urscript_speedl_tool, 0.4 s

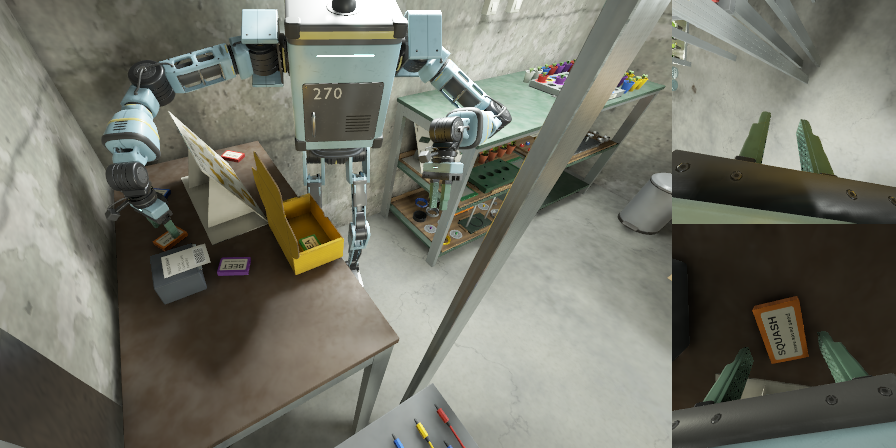R -510 666 666, 5 99 10, -86 0 51, 76. L 307 566 678, -3 84 -54, -39 48 78, 32. Base. Camera 719, 1 69 72, 100 -2 0

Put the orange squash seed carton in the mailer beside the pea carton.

speedl(in_tool([0.007, 0.001, 0.076, 0.00, 0.00, 0.02]), a=5) # right
rq_move(78) # right
speedl(in_tool([0.000, 0.000, 0.000, 0.00, 0.00, 0.00]), a=5) # left
rq_move(182) # left
set_base([0.000, 0.000, 0.000])
